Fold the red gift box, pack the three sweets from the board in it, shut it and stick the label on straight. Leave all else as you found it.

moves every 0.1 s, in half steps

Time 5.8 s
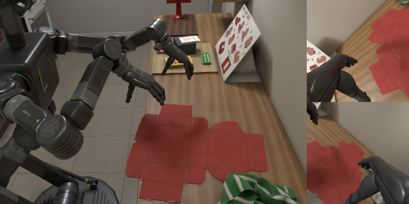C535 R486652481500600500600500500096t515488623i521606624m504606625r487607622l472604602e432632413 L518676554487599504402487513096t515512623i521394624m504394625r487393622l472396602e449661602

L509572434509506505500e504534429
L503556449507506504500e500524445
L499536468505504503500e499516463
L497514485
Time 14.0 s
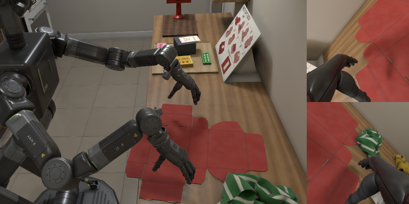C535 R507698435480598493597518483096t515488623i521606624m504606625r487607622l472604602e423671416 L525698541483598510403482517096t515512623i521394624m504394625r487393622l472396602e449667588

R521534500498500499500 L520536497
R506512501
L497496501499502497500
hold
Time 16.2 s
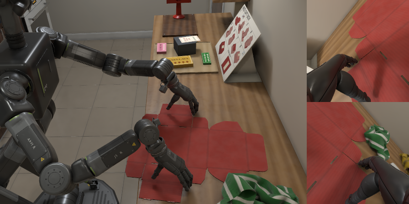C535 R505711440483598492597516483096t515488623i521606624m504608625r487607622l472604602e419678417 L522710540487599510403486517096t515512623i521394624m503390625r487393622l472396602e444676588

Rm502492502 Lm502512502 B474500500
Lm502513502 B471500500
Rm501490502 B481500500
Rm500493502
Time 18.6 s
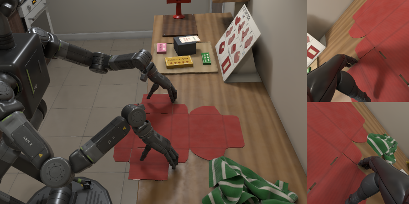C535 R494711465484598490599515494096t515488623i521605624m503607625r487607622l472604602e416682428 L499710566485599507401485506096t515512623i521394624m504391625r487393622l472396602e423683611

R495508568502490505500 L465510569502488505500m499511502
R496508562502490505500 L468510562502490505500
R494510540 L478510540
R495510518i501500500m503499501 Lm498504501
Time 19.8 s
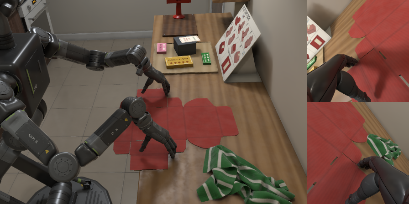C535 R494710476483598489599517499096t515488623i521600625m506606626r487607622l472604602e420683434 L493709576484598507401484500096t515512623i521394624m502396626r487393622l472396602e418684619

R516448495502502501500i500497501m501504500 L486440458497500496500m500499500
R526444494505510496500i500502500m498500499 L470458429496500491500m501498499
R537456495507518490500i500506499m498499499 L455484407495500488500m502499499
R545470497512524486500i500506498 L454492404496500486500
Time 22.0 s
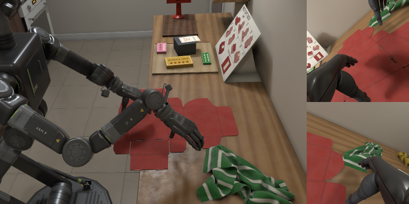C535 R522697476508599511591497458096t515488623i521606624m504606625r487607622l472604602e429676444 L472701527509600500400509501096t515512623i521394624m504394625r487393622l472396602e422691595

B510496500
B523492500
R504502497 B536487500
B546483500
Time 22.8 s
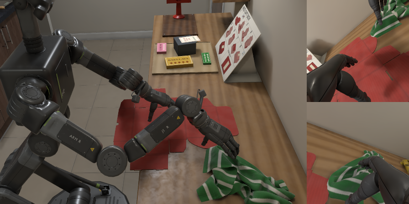C535 R553698464508599511591498458096t515488623i521606624m504606625r487607622l472604602e458676434 L503702515508600500400508501096t515512623i521394624m504394625r487393622l472396602e451691584

B522492500
hold
hold
hold
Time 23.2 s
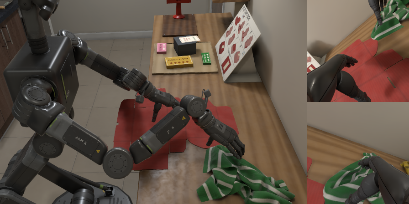C535 R555696463509599511591497458096t515488623i521606624m504606625r487607622l472604602e463677431 L505701514509600500400509501096t515512623i521394624m504394625r487393622l472396602e456691582

hold
hold
hold
hold
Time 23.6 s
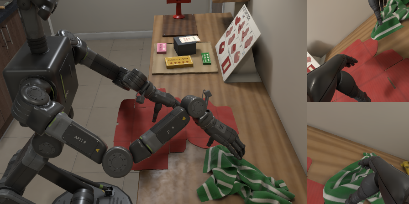C535 R556697463508599511591497458096t515488623i521606624m504606625r487607622l472604602e463676432 L506701514508600500400508501096t515512623i521394624m504394625r487393622l472396602e456691582

hold
hold
hold
R504522497
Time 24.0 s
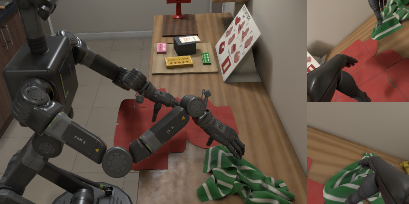C535 R555697463509599511591497458096t515488623i521606624m504606625r487607622l472604602e463676432 L506701514509600500400509501096t515512623i521394624m504394625r487393622l472396602e456691582

R507546495
R505564496
R503558499
R499550502
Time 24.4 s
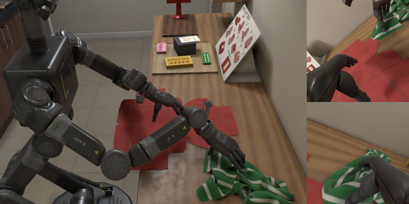C535 R557709462508599511591497458096t515488623i521606624m504606625r487607622l472604602e461680433 L506701514509600500400509501096t515512623i521394624m504394625r487393622l472396602e456691582

R499534497499500497500
R501516482
R505504462
R509502450
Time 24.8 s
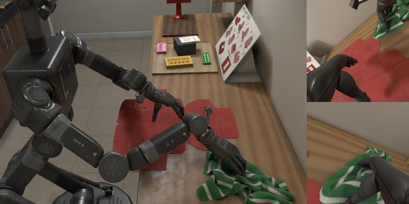C535 R557712459509599511591496458096t516487623i521606624m504606625r487607622l472604602e459682431 L506701514509600499400509501096t515512623i521394624m504394625r487393622l472396602e456691582

R510502448
R508502447
R507502449
R507500449t498502501m499501500
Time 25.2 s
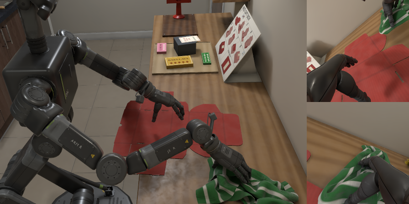C535 R560712448509599511591496458096t516486623i521606624m505606625r487607622l472604602e459680428 L506701514509600500400509501096t515512623i521394624m504394625r487393622l472396602e456691582

R508500447
R510500448
R509502450t498503501
R507502449
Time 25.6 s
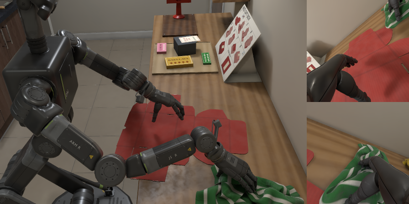C535 R562712438509599511591496458096t516487623i521606624m505606625r487607622l472604602e459678425 L506701514509600500400509501096t515512623i521394624m504394625r487393622l472396602e456691582

R507500449m499501500
R508502447
R507496454m498501500e502482483
R500472470
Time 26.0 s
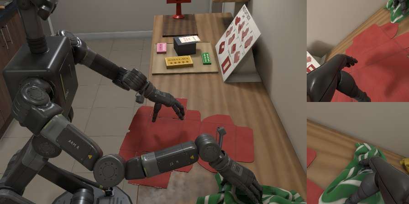C535 R564712429509599511591496458096t515488623i521606624m504606625r487607622l472604602e459675422 L506701514509600500400509501096t515512623i521394624m504394625r487393622l472396602e456691582

R494444494
R487424516t500499500m501500500
R478426529t501499500
R469440540t501499500
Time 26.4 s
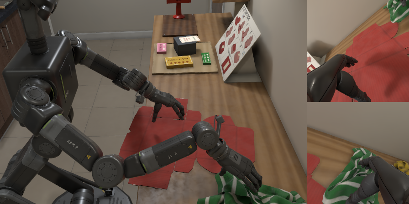C535 R561699431510599511591496458096t514489623i521606624m504607625r487607622l472604602e459673419 L506701514509600500400509501096t515512623i521394624m504394625r487393622l472396602e456691582

R464448549t501499500
R462456552
R463460551
R475474534
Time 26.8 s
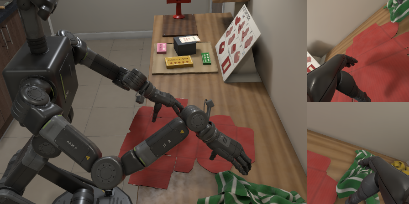C535 R554691441510599511591496458096t515488623i521606624m504607625r487607622l472604602e458673419 L506701514509600500400509501096t515512623i521394624m504394625r487393622l472396602e456691582

hold
hold
R499498502
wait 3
R498496504
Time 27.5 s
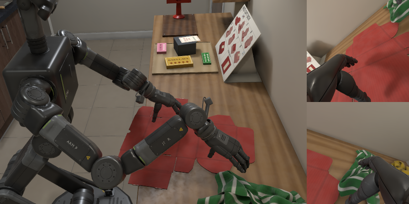C535 R553690442509599511591496458096t515488623i521606624m504607625r487607622l472604602e459674419 L506701514509600500400509501096t515512623i521394624m504394625r487393622l472396602e456691582

hold
R498496504
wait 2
R500506496t500505501i500495501m500494500r500494500l500496502 L510500490499510502500
R500518491497500501500t500511501i500489501m500488500r500489500l500492504 L523502478501518503500
R502526488496500503500t500514501i500488501m500488500r500488500l500492504 L530504473501522503500
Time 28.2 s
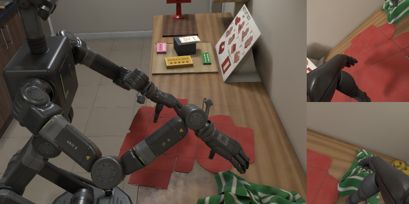C535 R553691441509599511591496458096t515490624i521603625m504604625r488603622l472602603e458674419 L507701512508600499400508505096t515512623i521394624m504394625r487393622l472396602e457690581

R504526489t500507500i500495500m500490500r500490500 L529504472501524503500
R501524489497500501500t500505500i500495500r500495500l501495502 L529502472501524503500
R500524491t500505500i500497500m500499500r500497500 L529502472501524503500
R498526495497500501500t500514500i499492500m500498500 L529502472500524504500
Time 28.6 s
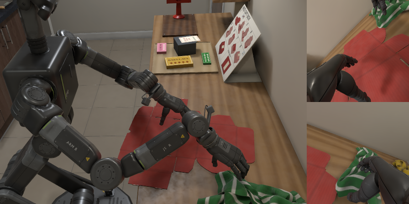C535 R554697439508599509591497458076t515501624i521593625m504592625r488592622l472594607e457675419 L514703506505600500402505522096t515512623i521394624m504394625r487393622l472396602e460687579

R499528497t500502500i500499500m500499500 L529504472498524504500
R499526502t500497500l500499501 L528508474499522502500
R499526502 L524514477499520502500
R497528501 L516524484499514502500
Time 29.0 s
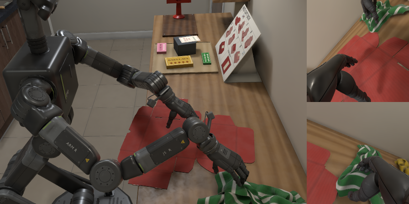C535 R554703438507599508591497458070t515505624i521590626m504591625r488591622l473593608e456677419 L520704500502600499407502537096t515512623i521394624m504394625r487393622l472396602e463685576

R497528501l500501500 L508532493500506500500
R498524504l500501500 L500532500500502500500
R498522504e496504498 L497528501
R498520504 L499524502
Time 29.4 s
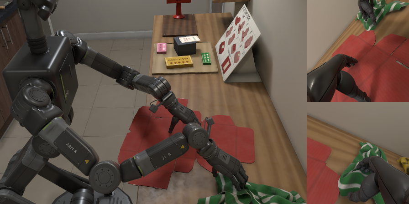C535 R554709438507599508591497458073t515503624i521590625m504591625r488591622l473593608e455679419 L522711499501600499409501542096t515512623i521394624m504394625r487393622l472396602e461686575

R497520501 L499522502
R497516501 L498518504m500499500
hold
hold
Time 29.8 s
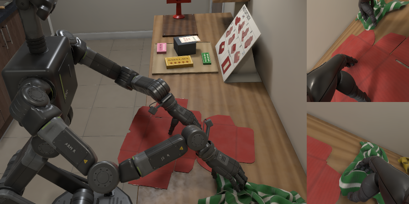C535 R554711438509599508591495459072t515503624i521590625m504591625r488592621l472593608e455680419 L522712499503600498409503542096t515513623i521394624m504394625r487393622l472396602e461687575

hold
L498516504m501498501
Rt500505500i500495500m500495500r500494501l500492501
hold
Rt500505500m500495500l500493501
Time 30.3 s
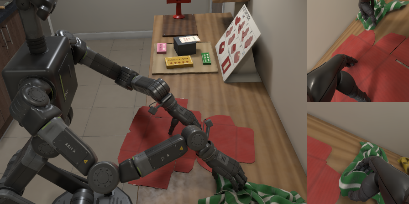C535 R554711438509599507591495459064t515507624i521586625m504587625r488589621l473585609e455680419 L522712499503600499409503542096t515513623i521394624m504395625r487393622l472396602e461687575

Rt500505500i500495500m500495500r500495500l500494500 Lt501499501
Rt500505500i500495500m500495500r500495500l500494500 Lm501497501
Ri500495500m500495500r500495500
Rt500505500i500495500m500495500r500495500l500495500 Lt501498501
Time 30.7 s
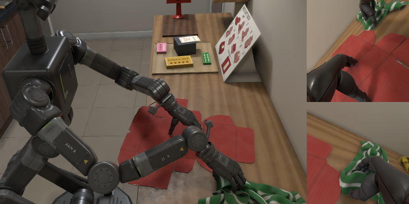C535 R554712438508599508591496458055t515511624i521581625m504581625r488583622l473579609e454680419 L522712499503600498409504542096t515513623i521394624m504395626r487393622l472396602e461687576

Rt500504500i500495500m500495500r500495500l500495500 Lm501496500
Rt500504500i500495500m500495500r500495500l500495500
Rt500504500i500495500m499496500r500495500l500495500
Rt500504500i500495500m499496500r500495500l500495500
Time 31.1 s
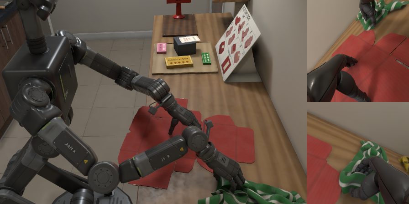C535 R554712438508599508591496458046t515515624i521576626m504577625r488578622l473574609e455680419 L522712499503600499409504542096t515513623i521394624m504395626r487393622l472396602e461687576

Rt500504500i500495500m500496500r500495500l500495500 Lm501496500
Rt500504500i500495500m500496500r500495500l500495500
Rt500505500i500495500m500496501r500495500l500495500 Lm501495500
Ri500494500m500496501r500495500l500495500 Lt501498501
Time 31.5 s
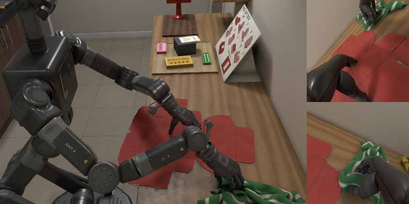C535 R554712438508599508591496458035t515520624i521569626m504572625r488572622l473567609e455680419 L522712499503600499409504542096t515513623i521394624m504394626r487393622l472396602e461687576

Rt500505500i500494500m500496500r500495500l500495500 Lm501495499
Rt500505500i500494500m500495500r500495500l500495500
Rt500505500i500494500m500495500r500495500l500495500
Rt500505500i500494500m500495500r500495500l500495500
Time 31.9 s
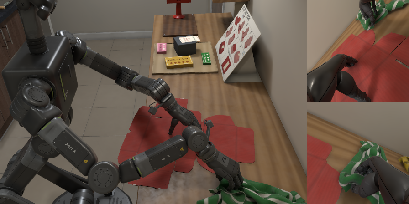C535 R554712438508599508591496458024t515525625i521562626m504566625r488567622l473560609e455680419 L521712499503600499409503542096t515512623i521394624m504394625r487393622l472396602e461687576

Rt500505500i500494500m500495500r500495500l500495500 Lm501495500
Rt499505500i500494500m500495500r500495500l500495500
Rt499506500i500493500m500495500r500494500l500495500
Rt500506500i500493499m500495500r500494500l500495500
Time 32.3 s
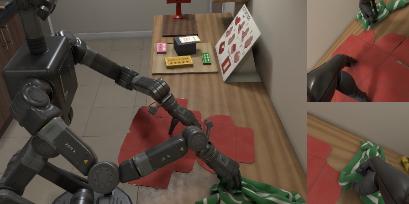C535 R554712438508599508591496459013t515530625i521555626m504561625r488561622l472554609e455680419 L521712499503600499409503542096t515512623i521394624m504394625r487393622l472396602e461687575

Rt500506500i500492499m500495500r500494500l500495500
Rt500507499i500493498m500495500r500494500l500495500 Lm501494500
Rt500507499m500495500r500494500
Rt500508499i500496499m500495500r500494499
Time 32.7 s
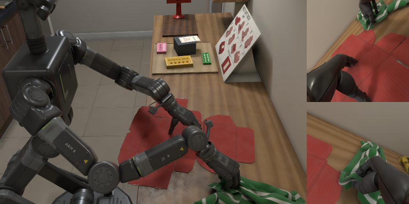C535 R554712438508599508591496459004t515533625i522550625m504556626r488555622l472549609e455680419 L521712499503600499409503542096t515512623i521394624m504394625r487393622l472396602e461687576

Rt500503499m500495500r500493499
Rm500494499r500493499
Rt500505498i499499499m500498499
Rt501522493i498492496m500495497 Lm501494500
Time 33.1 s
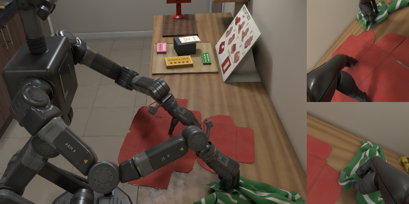C535 R554712438508599508591496459004t515532625i521549625m504553626r487549622l472549609e455680419 L521712499503600499409503542096t515512623i521394624m504394625r487393622l472396602e461687576

Rt503537485i498484493m501492496
Rt506546476i497478489m501488494
Ri498477488
Rt506544476i498477488
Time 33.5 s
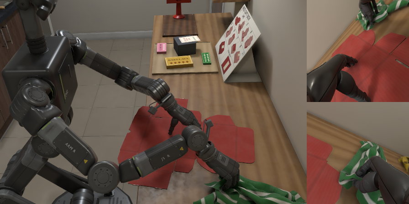C535 R554712438508599508591496459000t516535625i521550625m503552625r487549622l472549609e455680419 L521712499503600499409503542096t515512623i521394624m504394626r487393622l472396602e461687576

hold
Ri497476487
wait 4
Lt501498500
Lm501494499
hold
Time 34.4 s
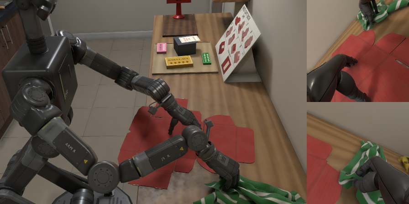C535 R554712438508599508591496459000t516536625i521551626m503552625r487549622l472549609e455680419 L521712499503600499409503542096t515512623i521394624m504394626r487393622l472396602e461687576

Lt501497501
hold
Lt502496501
hold
Lt502495501
hold
Lt502495501
Lt501497500
Lm501496500
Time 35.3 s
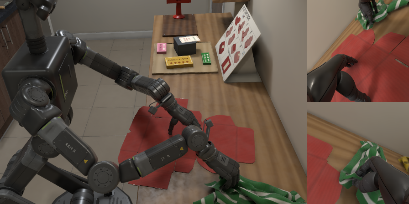C535 R554712438508599508591496459000t516536625i521551626m503552625r487549622l472549609e455680419 L521712499502600499409502542096t515511623i521394624m504392625r487393622l472396602e461687575

hold
hold
Lm501497501
Lm501498501
hold
Lm500498500
hold
Lm500499500
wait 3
Lm501500500
hold
hold
Lt501497501m500501501
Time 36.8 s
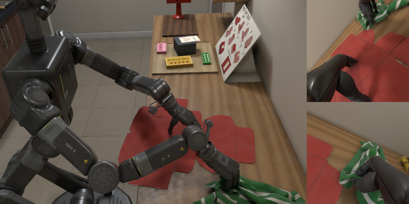C535 R554712438508599508591496459000t516536625i521551626m503552625r487549622l472549609e455680419 L521712499502600499409503542096t515512622i521394624m504393625r487393622l472396602e461687575

hold
hold
hold
Lm501501501
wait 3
R503500490 L499522502
R504496480 L499526502
R506494472 Lm500502501
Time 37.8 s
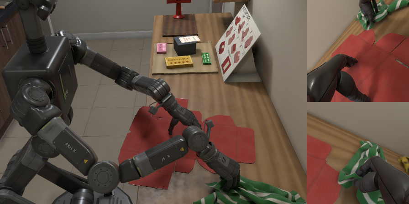C535 R554711437507599508591497459000t516536625i521551626m503552625r487548622l472549609e455679419 L522712498503600498409503542096t515512622i521394624m504393625r487393622l472396602e461687575

R507496470 L498526504
R508498464 Lm500502501
R508500464r500499500
R506500472
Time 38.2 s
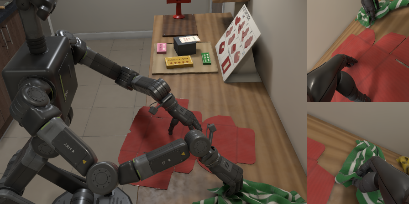C535 R555711431507599508591497458000t516536625i521551626m503552625r487548622l472549609e454678417 L522712498503600499409503542096t515512622i521394624m504393625r487393622l472396602e461687575

R506500476
R504498484 Lm500503502
hold
hold
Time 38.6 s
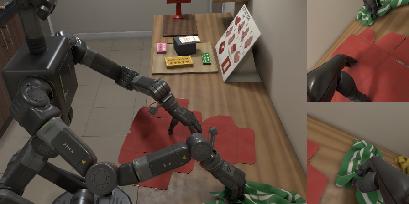C535 R556711427507599508591497458000t516537625i521551626m503552625r487547622l472549609e454677416 L522712498503600499409503542096t515512622i521394624m504393625r487393622l472396602e461687575

hold
hold
hold
R504502502
R506504501
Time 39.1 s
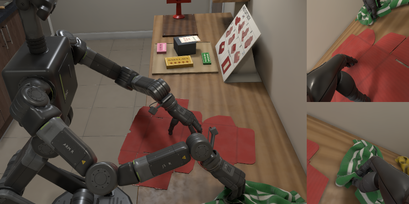C535 R556711427508599508591497458000t516537625i521551626m503552625r487547622l472549609e454677416 L522712498503600498409503542096t515512622i521394624m504393625r487393622l472396602e461687575

hold
hold
Lm501503501
hold
Lm501504501
Lt500496501
Lm500504501
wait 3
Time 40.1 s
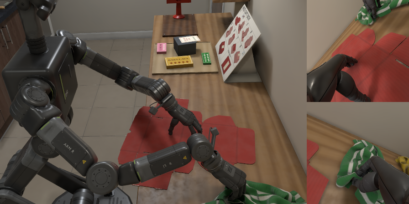C535 R557711427507599508591497458000t516537625i521551626m503552625r487547622l472549609e455677417 L522712498503600498409503542096t515512622i521394624m504393625r487393622l472396602e461687575

hold
Lm500504502
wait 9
Lm501505502
hold
hold
hold
hold
Lt500495501
Lm500505501
hold
hold
hold
hold
Lt500496500
hold
hold
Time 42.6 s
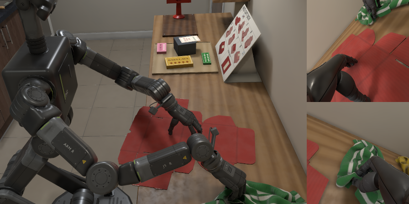C535 R557711427507599508591497458000t516537625i521551626m503552625r487547622l472549609e455677417 L522712498503600498409503542096t515512622i521394624m504393625r487393622l472396602e461687575

hold
Lm501506502
hold
hold
hold
Lt500496501
hold
Lm500507502
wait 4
R500500500 L499490506
R501498498t503532485i498485494m501498498r499508503l497507502 L502454508e520474502
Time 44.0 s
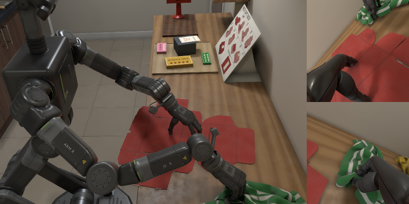C535 R557711427507599508591497458000t516537625i521551626m503552625r487548622l472549609e455677417 L522711499502600499409502542096t515509622i521394624m504397626r487393622l472396602e461687575

R499496497500502500500t499497501i500517503m500524504r498529505l494527503 L517428518503498504500t500499501
R496492498t499461501i501544502m501543503r499553501l498545498 L531426535503496504500t500503501m500497499
R496492500t501450499i502550499m501546501r499550498l502542494 L546450554503494506500m500495498
R496490498t501454496i501540496m501530498r503538493l503527492 L557472567505492507500m500495498
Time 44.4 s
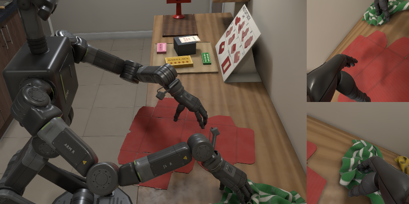C535 R557710426507599508591497458080t515500626i521594628m504595628r486599624l470594608e455677416 L529699506498600501408498539096t515512623i521394624m504396626r487393622l472396602e466679577

R498470499t501479495i500520495m500517496r503520494l503511495 L562486575507490508500t500501500m500497499
R497446501i500507498r502506498l502508496 L563488573507490508500
R497432505r500498501l501507496 L561488572508490507500
R492436507498496504500 L561488572506490506500
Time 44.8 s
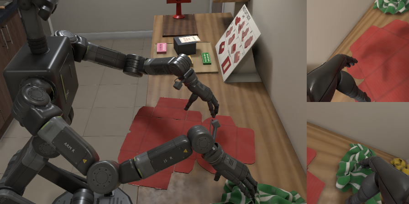C535 R557702426508599508590496458096t516488623i521606624m504606625r488610621l473602604e456674415 L540697519493600506406491533096t515513623i521394624m504394625r487393622l472396602e470672579

R487450511493490512500 L560486574506488506500
R479466518489484519500 L560488574507488508500
R474486522489480524500 L561488572507490508500
R473498524489480524500 L557490567506492506500
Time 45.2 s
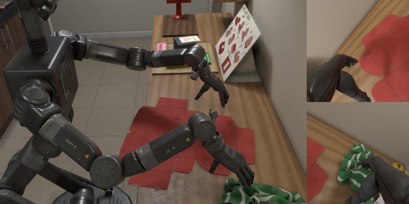C535 R552695429494600502595507468096t516488622i521606624m504607625r488607622l472602603e459669416 L554695536485598510404483524096t515512623i521394624m504394625r487393622l472396602e474664579

R472508521488480526500 L535492544504494502500
R474508522488482523500
R481504515492488514500
R492500507497494505500
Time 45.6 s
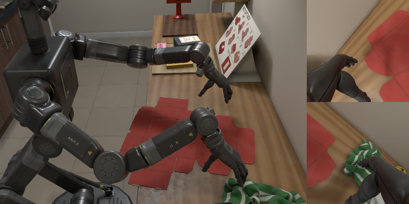C535 R548697432482598494596517477096t516488622i521606624m504607625r488607622l472603603e461667418 L558694539485598510404483523096t515512623i521394624m504394625r487393622l472396602e475660578

R497498501
hold
L499498502
hold
